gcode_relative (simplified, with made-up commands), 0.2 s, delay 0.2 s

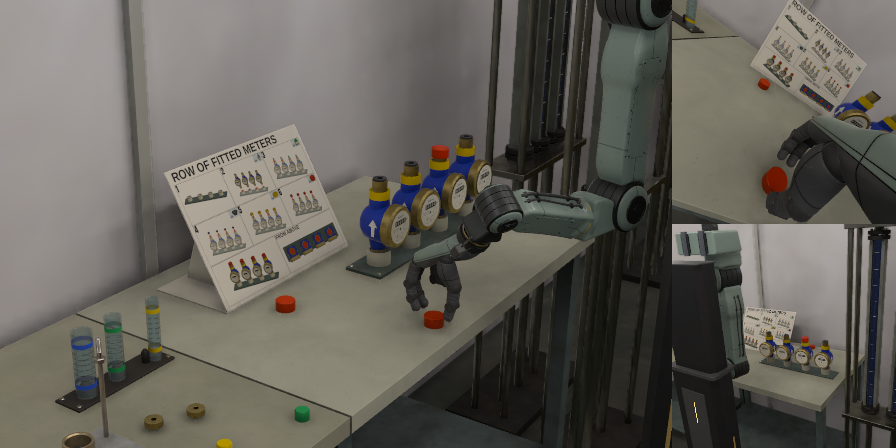R 303 313 39, 0 0 -100, 98 -18 0, 51, tips 19 21 149, 31 91 150, 8 91 150, -14 48 79. Base. Camera -606 1950 941, 53 -76 -37, -82 -57 0

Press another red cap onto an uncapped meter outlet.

G91 G1 X-0.5 Y-0.1 Z-1.7 A0.0 B0.0 C0.0 S33.9
M100 (thumb) 0.1 3.8 0.0
M100 (index) 0.0 -4.0 0.0
M100 (middle) 0.0 -4.3 0.0
